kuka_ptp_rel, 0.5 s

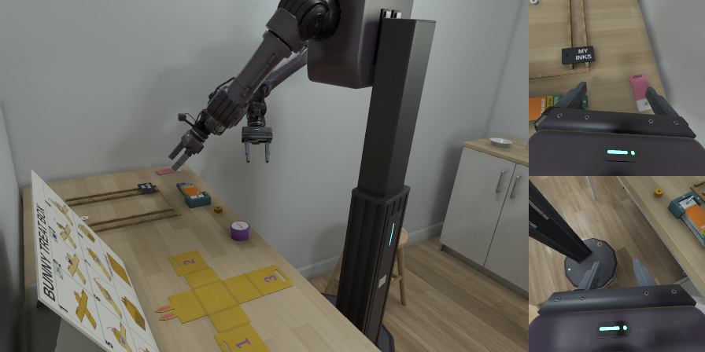R joints 72 7 -117 72 -45 31 -162, 338 85 905, -51 42 -75, 63 78 1, 59. L joints 25 29 -56 76 21 -81 -92, 549 302 883, 32 59 -74, 88 -48 0, 109. Torso joints 894. Base. Camera -582 1044 1379, 63 -68 -38, -72 -69 5

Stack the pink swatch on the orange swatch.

R: PTP_REL {A1 0.00, A2 0.04, A3 0.05, A4 0.19, A5 0.00, A6 -0.18, A7 0.09}
L: PTP_REL {A1 10.46, A2 -17.18, A3 2.95, A4 -29.39, A5 -0.21, A6 0.16, A7 7.84}
